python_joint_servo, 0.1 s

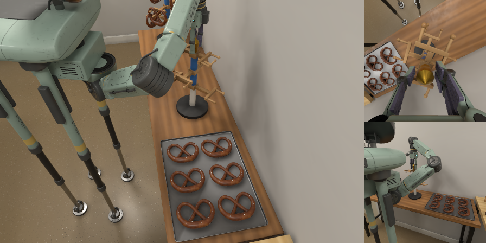R joints 40 119 -55 99 -52 115 -92, 574 132 342, 0 0 -100, 19 98 0, 46. Torso joints 603. Base. Camera 636 -739 871, -8 66 -74, 99 12 0
arm.servo_j([0.692, 2.079, -0.953, 1.725, -0.901, 2.006, -1.600])
arm.gripper.move(0.046)
torso.move(0.603)
base.move(0.000, 0.000, 0.000)

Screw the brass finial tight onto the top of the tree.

arm.servo_j([0.687, 2.069, -0.943, 1.730, -0.912, 2.013, -2.062])
arm.gripper.move(0.021)
